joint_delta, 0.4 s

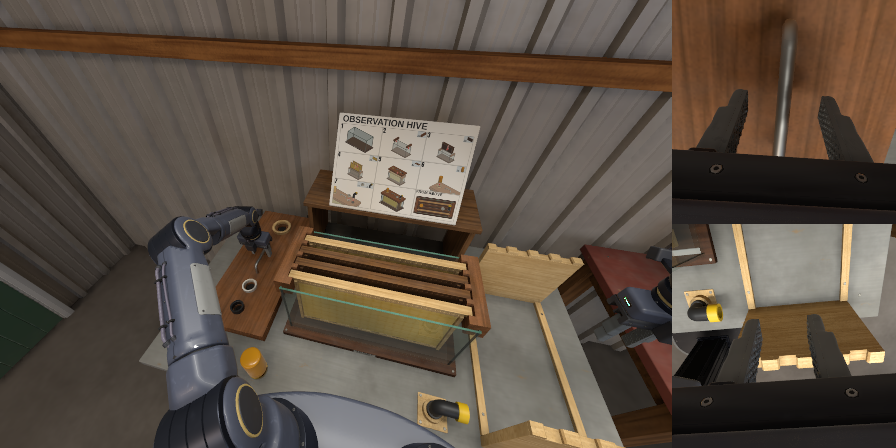R joints 31 6 2 96 -19 69 -23, 361 -448 401, 0 0 -100, -1 -100 0, 36. L joints 35 68 17 51 -38 50 -10, 610 454 94, 14 0 -99, 0 -100 0, 56. Torso joints 573. Base. Camera 52 19 890, 69 16 -71, 23 -97 0

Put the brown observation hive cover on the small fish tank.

R500500500498500501500500 L501522494489497482498500 B500500500
